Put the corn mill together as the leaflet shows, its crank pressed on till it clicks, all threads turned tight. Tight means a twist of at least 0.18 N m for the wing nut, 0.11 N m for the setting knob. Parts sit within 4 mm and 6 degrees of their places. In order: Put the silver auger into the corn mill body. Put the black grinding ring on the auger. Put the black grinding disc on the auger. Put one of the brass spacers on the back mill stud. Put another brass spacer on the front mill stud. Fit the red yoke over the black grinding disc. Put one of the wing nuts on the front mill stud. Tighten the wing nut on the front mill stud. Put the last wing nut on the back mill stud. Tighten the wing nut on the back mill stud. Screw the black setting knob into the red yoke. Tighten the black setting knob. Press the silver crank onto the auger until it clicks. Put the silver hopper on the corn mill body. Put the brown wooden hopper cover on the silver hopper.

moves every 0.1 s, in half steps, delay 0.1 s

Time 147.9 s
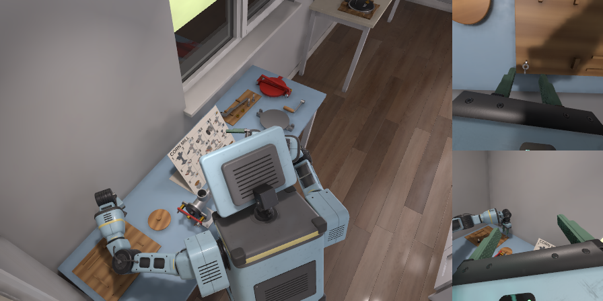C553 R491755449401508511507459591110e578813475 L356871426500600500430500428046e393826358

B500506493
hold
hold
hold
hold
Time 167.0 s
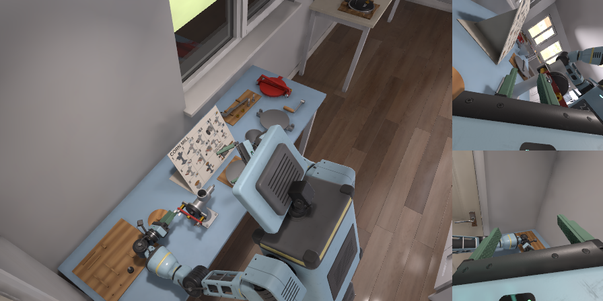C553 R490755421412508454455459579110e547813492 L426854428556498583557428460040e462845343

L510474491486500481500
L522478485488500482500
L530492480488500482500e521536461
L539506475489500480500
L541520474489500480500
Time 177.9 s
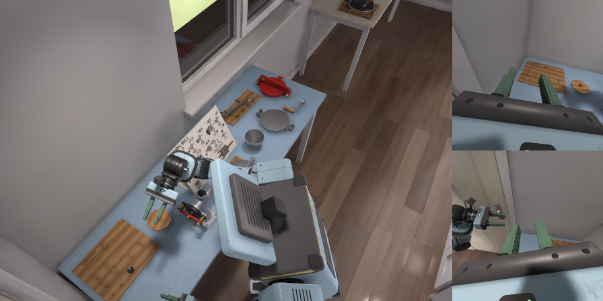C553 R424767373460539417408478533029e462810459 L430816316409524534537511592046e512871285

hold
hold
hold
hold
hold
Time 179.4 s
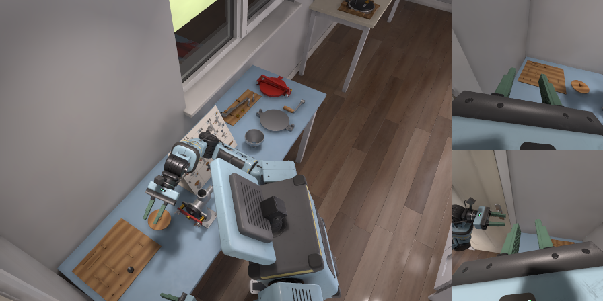C553 R424767373460538417409478534029e470790477 L430815316409524534537511592046e512871285

Re524450521
Re523450517
Re524450515
R500500500e526446511 Le500500500
Re527450509
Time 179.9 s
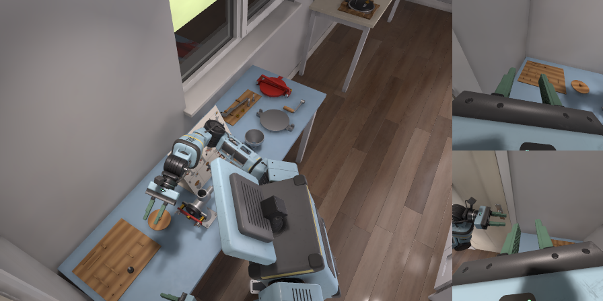C553 R424767373460538417408478534029e477777483 L430816316409524534537511592046e513871285

Re523456503
Re525452502
Re518464499
hold
hold
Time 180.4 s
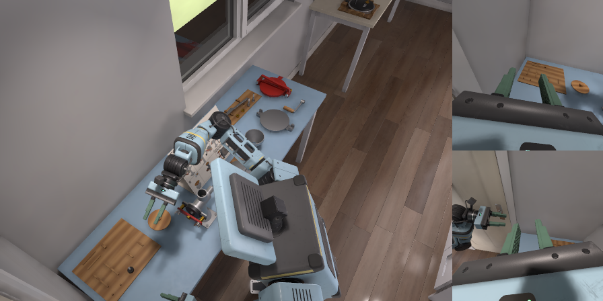C553 R424767373460538417409478534029e483765484 L430815316409524534537511592046e512871285

hold
hold
R489510495502502496500
R475524493503506493500
R455546489506510487500
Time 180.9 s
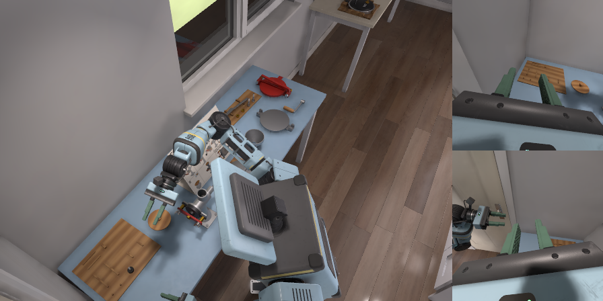C553 R422768373460539417409479535029e483764483 L430816316409524534537511592046e512871285

R437562488507514483500
R430576490506516481500
R431582492506520481500
R437590495508522482500e476500459
R444592493507524483500
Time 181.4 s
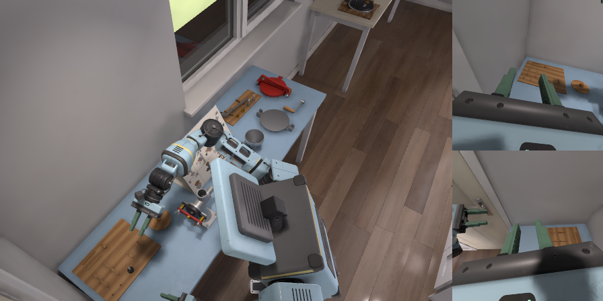C553 R408785371456550425411490545029e475766475 L430816316409524534537511592046e512871285

R450596494506524485500
R454598496506524485500
R460604498508524486500
R464604498508524486500e478504449
R470604498508524486500e479506447
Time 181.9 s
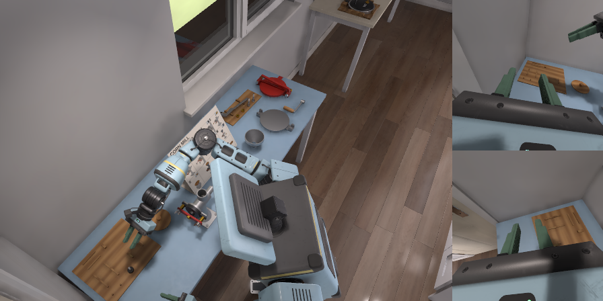C553 R393814369449562440424499564029e469768463 L430816316409524534537511592046e512871285

R475606498507524488500e478512445
R478610501507524488500e479516443
R480606502509524489500e477534451 Le499500497
R483606504509524489500e477552462
R488608503508522491500e477560462
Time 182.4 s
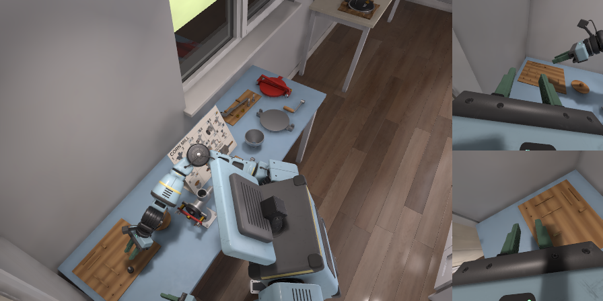C553 R387839369446571455438502578029e463772450 L430816316409524534537511592046e512871285

R491604505508522491500e481566468
R494592504508520492500e485564470
R496574505507516494500
R497546503506510496500
R499522502
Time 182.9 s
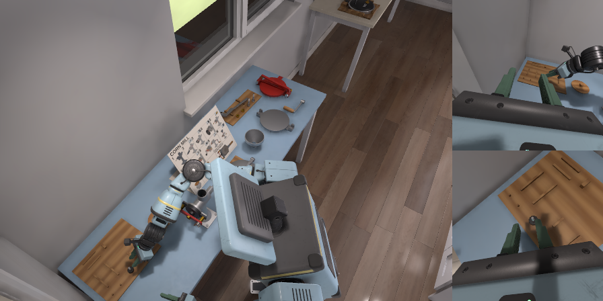C553 R385866371445578471454500589029e458788441 L430816316409524534537511592046e513871285

R502508501
hold
hold
R494508499
R487520501
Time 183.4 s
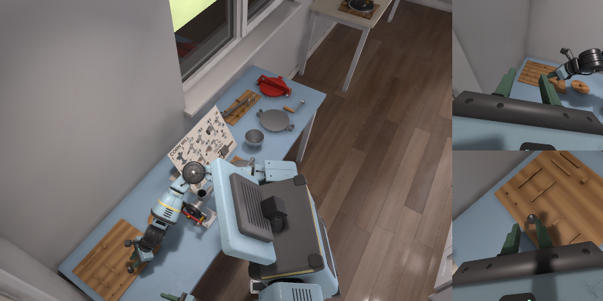C553 R385868371445579473455500589029e458790440 L430816316409524534537511592046e513871285

R481534498
R474542495
R473542493
R475536492
R481528490
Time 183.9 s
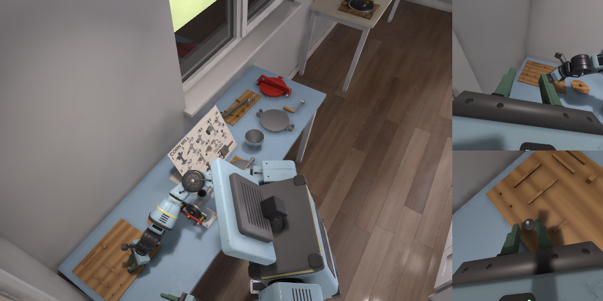C553 R380877370445579473455500589029e458799435 L430816316409524534537511592046e513871285

R486522492
R491514496
R494508498
R496502498
hold
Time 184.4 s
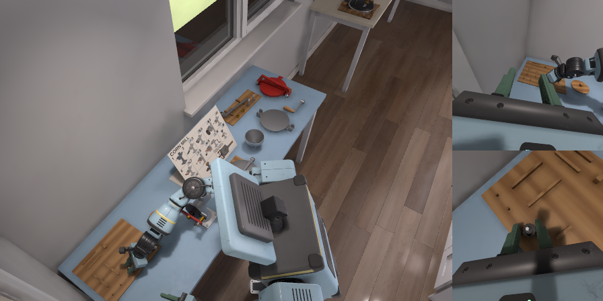C553 R376882369445579473455499589029e458805430 L430816316409524534537511592046e512871285

hold
R500500500
R500500500498500499470
hold
R500500500500500500500
R500500500
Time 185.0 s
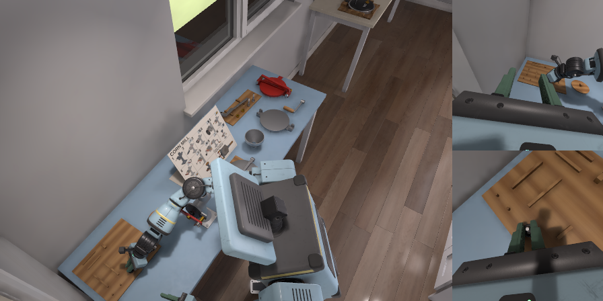C553 R376882368445579472455500589007e458806430 L430816316409524534537511592046e513871285

hold
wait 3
R500492500 L498500510502504501500
R500482500 L496498520505508504500
R502462501 L493496536508516508500
R507444503498500499500 L490496550509522508500
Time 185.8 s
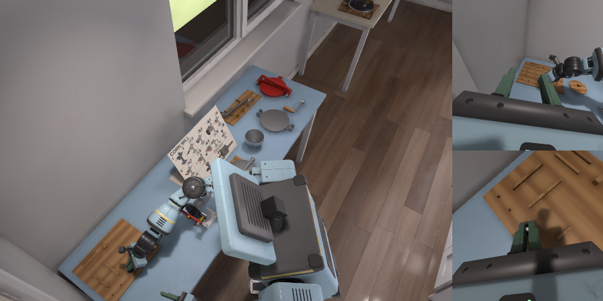C553 R376880368445579472455500589006e458804431 L429815318410522537539510591046e513871285

R517428512491502496500e499438543 L489496561511524511500
R531424520483502493500 L490496565512526512500
R546422530477502488500 L493496567512526512500
R555422534471502486500 L495494567512526512500e502506527
R559426536469502487500 L497496568512526512500e499506528
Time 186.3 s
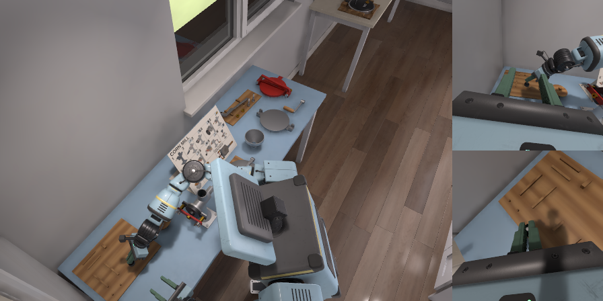C553 R381864371447578466456509589006e459790445 L427814332417510555556506583046e513873290

R554426536467502486500 L499496569515526511500
R550428535465502485500 L499496569515526511500
R546428535464500487500 L501494570512526512500
R542432533464500487500 L501496570512526512500
R540432534464502487500 L500494572515526511500
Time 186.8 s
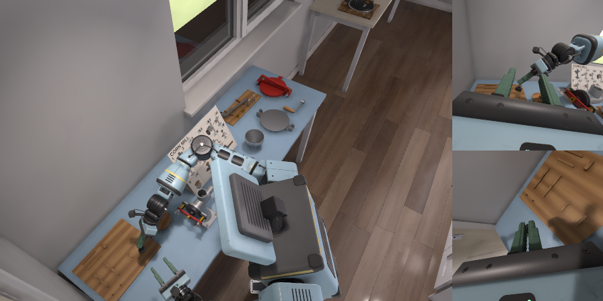C553 R396843381456569443462543582006e467784471 L426813352435493575575504566046e512874296

R538434534463502489500 L499494574515526511500
R536434533463502489500 L501494574512526512500
R535434535463502489500 L501494574512524512500e477492538
R537434535463502489500 L501494574513524510500e478492547
R539436536463502491500 L500494572513524510500e477488549
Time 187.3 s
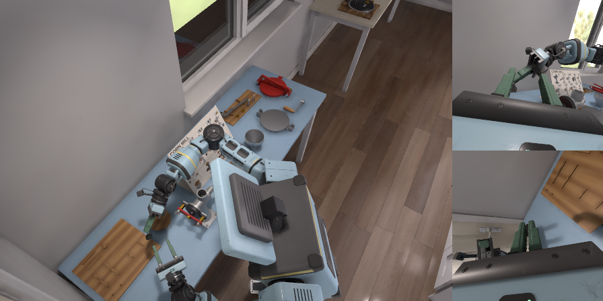C553 R407824390461551423469571563006e479790490 L426811372456476586588505547046e507872303

R539434536465502491500 L500494565511524509500e475486548
R539436536466502492500 L500494550510518507500e481488540
R535440535469502491500 L498498534507512505500
R528454527475502493500 L500498515
R519470517482502497500
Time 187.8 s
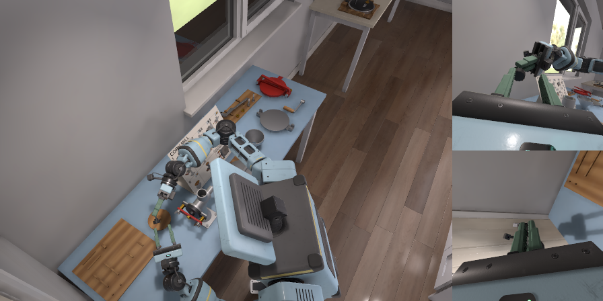C553 R417807400462528412477590538006e493797502 L426810387474465590595508530046e502869314

R510486507
hold
R500500500
hold
L499498502
L497494507
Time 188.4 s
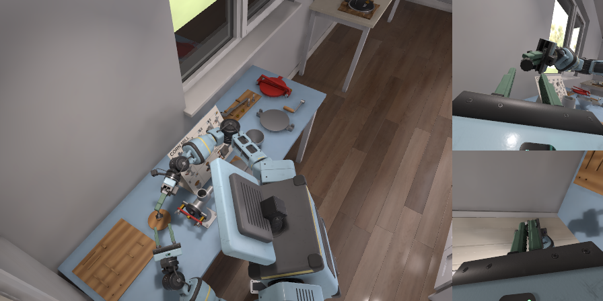C553 R419803403462521410479593531006e497799505 L426810388475465590595508530046e501869315

L494488513
L491484522
L489482530502500501500
L490482533
L493488527
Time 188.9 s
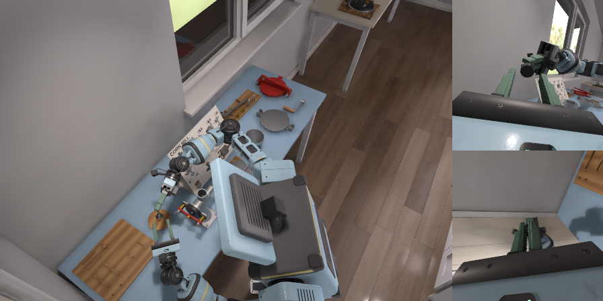C553 R419803403462521410479593531006e497799505 L424806392475464590595508530046e498867318

L495492517
L496496509
hold
hold
hold
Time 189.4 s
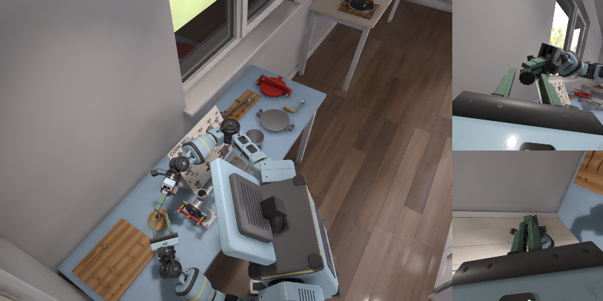C553 R419803403462521410479593531006e497799505 L423804396475464590595508530046e496865320

L500500500500500500460
L500500500500500500460
L500500500500500500460
L502500501500500500471
hold
hold
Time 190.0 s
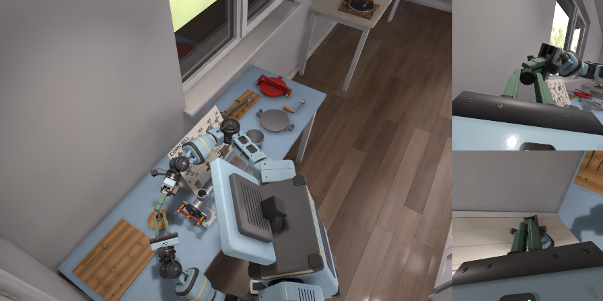C553 R420803403462521410479593531006e497799505 L423804397474464590595508530028e496865320

L500500500
hold
hold
R500500500500500500522
hold
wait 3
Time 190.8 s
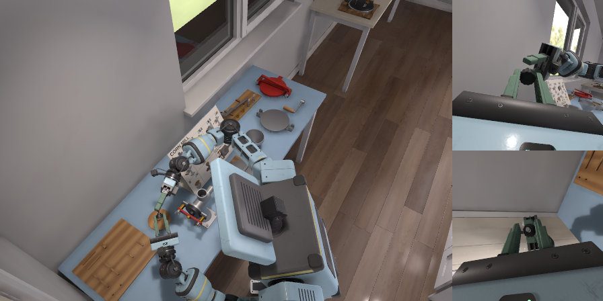C553 R420803403462521410479593531028e497799505 L423804397475464590595508530028e496865320

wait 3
R504496511
R511494526
R520488545
R526484561502498501500 L502500501500502500500
R531474565509496504500 L507506503498506499500
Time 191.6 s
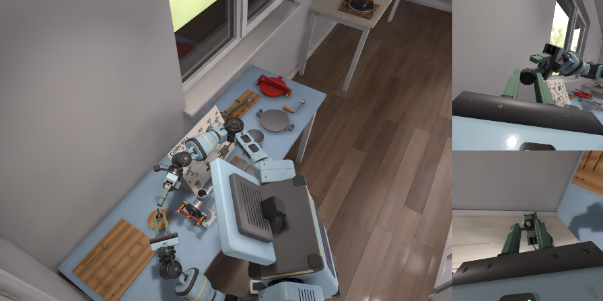C553 R423801410462521410479593531028e501799507 L423804396475464590595508530028e496865320

R532466564517492505500 L514514504494510499500
R531458559523488508500 L524524506492518499500
R529456558527484509500 L532536507487526499500
R528460557530484511500 L536546507486532498500
R523462558532484512500 L534552506486536498500
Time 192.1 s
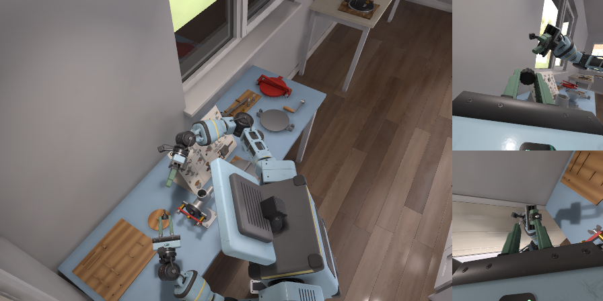C553 R431791426469536412469584545028e511795512 L428811398489471595599509514028e495865317

R521470559530484511500 L528556506486536498500
R520476561530482511500e498476499 L524560506483536499500
R516484564530482511500 L519564506483534499500
R512490564530484511500 L515568506484534497500
R508502567533484510500 L512574507484534497500
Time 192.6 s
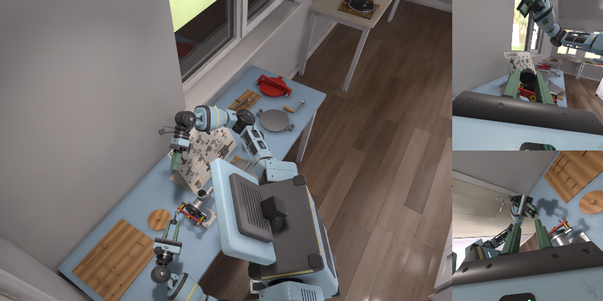C553 R436785441476555420455567559028e512790512 L435824399518483597598508483028e490861314

R504510571533484510500 L511574509484534497500
R498524575530484511500 L512574514484534497500
R495534578530484511500 L513570516483530499500
R492546579528484510500 L511556515487522499500
R491550572525486508500 L509538510492514499500
